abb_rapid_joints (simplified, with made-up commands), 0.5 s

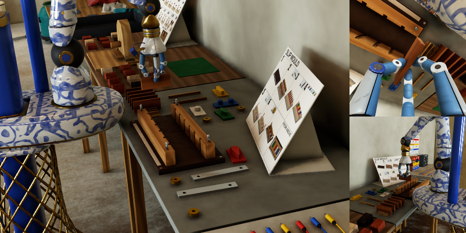R joints 4 0 4 135 1 45 -98, 350 0 1039, 0 1 -100, -12 99 1, 14, tips 0 -13 147, 13 8 147, -13 9 147. Torso joints 595. Base. Camera 174 -1885 1638, 12 92 -37, 99 -15 -7
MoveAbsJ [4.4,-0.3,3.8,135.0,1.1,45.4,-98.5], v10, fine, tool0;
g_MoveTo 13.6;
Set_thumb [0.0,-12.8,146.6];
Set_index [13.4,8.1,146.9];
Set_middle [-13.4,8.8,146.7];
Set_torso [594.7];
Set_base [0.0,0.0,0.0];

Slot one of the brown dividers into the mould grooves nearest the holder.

MoveAbsJ [8.1,9.6,0.2,136.6,0.2,34.1,-105.1], v150, fine, tool0;
g_MoveTo 0.0;
Set_thumb [0.0,-3.9,142.4];
Set_index [10.7,-0.1,144.2];
Set_middle [-12.4,2.2,145.0];
Set_base [-0.1,0.0,0.0];
